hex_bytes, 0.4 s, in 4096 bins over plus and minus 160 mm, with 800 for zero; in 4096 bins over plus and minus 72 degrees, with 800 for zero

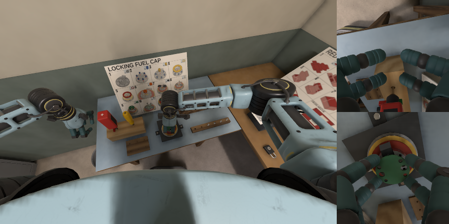R 6 572 243, 0 100 -1, -5 -1 -100, 33, tips 19 -25 130, 19 24 130, -19 24 130, -19 -25 131. L -380 518 212, 0 100 0, -9 0 100, 16, tips 19 16 109, 19 -16 109, -19 -16 109, -19 16 109. Base. Head 0 60. Camera 633, 0 87 50, 100 0 0

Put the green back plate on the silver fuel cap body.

8007FF83780C80080ED66800800800800800800800800800800800800800800800800800800DC4800800800800800800800800800800800800800800800800800
